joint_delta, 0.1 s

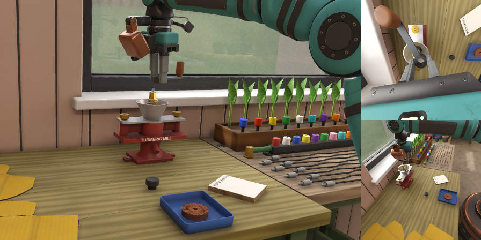R joints -18 21 64 -4 93 -91, 834 240 235, 4 -6 -100, -95 -32 -2, 30. Camera -184 552 372, 91 -34 -23, -34 -94 7

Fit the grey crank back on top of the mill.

R497509492500476223470
